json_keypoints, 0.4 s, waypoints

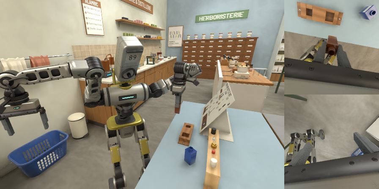R 308 -460 252, 0 0 -100, 0 -100 0, 110. L 301 251 236, 0 0 -100, 68 -74 0, 27. Base. Camera 901 -160 563, -89 29 -35, 32 95 -3
{"right": {"points": [308.6, -459.5, 372.5, 308.2, -394.7, 252.4, 308.4, -524.7, 252.6]}, "left": {"points": [300.2, 250.7, 356.3, 316.6, 233.2, 236.3, 284.5, 268.0, 236.2]}, "base": [0.0, 0.0, 0.000]}

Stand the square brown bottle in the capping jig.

{"right": {"points": [306.9, -460.0, 373.1, 307.0, -395.1, 253.0, 307.1, -525.1, 253.1]}, "left": {"points": [298.7, 250.6, 357.0, 312.0, 236.8, 237.0, 285.9, 265.0, 237.0]}, "base": [31.7, 1.3, 0.060]}
